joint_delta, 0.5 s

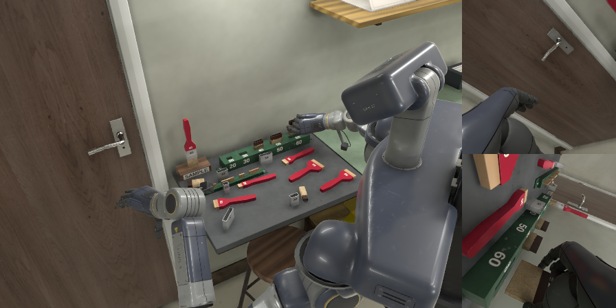R joints 106 53 -81 82 112 -38 -142, 488 -571 97, 79 -52 -34, 54 84 -1, 37, tips 15 11 124, 15 81 125, 6 45 63, -10 42 56, -22 42 51. L joints 43 64 -58 108 34 -79 23, 578 180 230, 38 8 -92, -90 27 -35, 96, tips 15 12 123, 21 -106 124, 4 -106 125, -13 -107 122, -28 -104 102. Torso joints 522. Base. Camera -32 650 959, 45 -66 -60, -85 -52 -7

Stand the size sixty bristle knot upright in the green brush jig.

R500490503495499501488485t501525496i502476496m500500500r500499501l500500500 B500500500
